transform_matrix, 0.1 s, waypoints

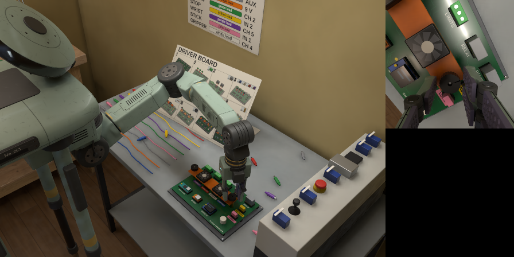R 489 -408 82, 0 0 -100, 86 -51 0, 33. Base. Camera -127 -913 995, 51 58 -63, 74 -67 0
matrix: 0.512 0.859 0.002 0.489 0.859 -0.512 0.002 -0.408 0.003 0.001 -1.000 0.082; gripper: 0.033
base: 0.000 0.000 0.000

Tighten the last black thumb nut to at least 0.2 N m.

matrix: 0.524 0.852 0.005 0.489 0.852 -0.524 0.003 -0.409 0.005 0.003 -1.000 0.083; gripper: 0.022
